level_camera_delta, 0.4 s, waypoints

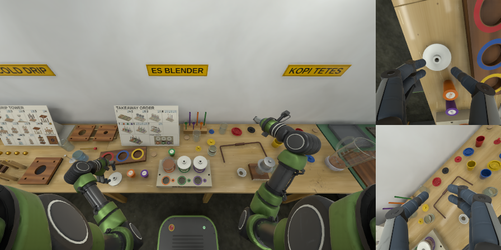R 365 529 414, 25 73 64, 77 25 -59, 37, tips 0 -28 146, 12 26 147, -12 27 147. L -454 817 277, 0 100 0, 26 0 97, 48, tips 0 33 145, 12 -32 146, -12 -32 146. Base. Head 0 52. Camera 896, 0 78 62, 100 0 0

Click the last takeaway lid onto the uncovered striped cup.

R500500500500500500505t500498500i500502501m500502501 L500543499499500499485t500492500i500508500m500508500
